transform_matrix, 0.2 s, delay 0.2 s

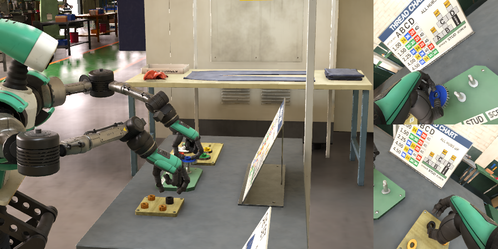R 551 -170 56, 2 18 -98, 99 -11 0, 35, tips 15 22 124, 24 72 125, 6 72 125, -10 40 66, -21 39 60. L 622 102 54, -1 0 -100, -98 17 1, 10, tips 18 -29 107, 18 -62 109, 6 -45 62, -10 -42 56, -22 -42 51. Camera 497 -1736 619, 6 97 -23, 100 -7 -2
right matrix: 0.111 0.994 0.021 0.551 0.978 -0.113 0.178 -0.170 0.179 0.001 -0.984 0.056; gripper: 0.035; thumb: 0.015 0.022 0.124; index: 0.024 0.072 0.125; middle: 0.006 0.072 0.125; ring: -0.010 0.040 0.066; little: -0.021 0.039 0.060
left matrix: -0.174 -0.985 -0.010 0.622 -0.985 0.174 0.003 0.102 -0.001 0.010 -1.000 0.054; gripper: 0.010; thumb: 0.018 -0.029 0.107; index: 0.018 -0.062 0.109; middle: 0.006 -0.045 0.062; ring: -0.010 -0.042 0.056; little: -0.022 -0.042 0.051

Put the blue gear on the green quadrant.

right matrix: 0.111 0.994 0.021 0.550 0.978 -0.113 0.178 -0.170 0.179 0.001 -0.984 0.055; thumb: 0.015 0.022 0.125
left matrix: -0.160 -0.987 0.004 0.624 -0.987 0.160 -0.011 0.102 0.010 -0.006 -1.000 0.047; gripper: 0.000; thumb: 0.018 -0.037 0.102; index: 0.021 -0.048 0.101; middle: 0.006 -0.044 0.063; little: -0.021 -0.041 0.052
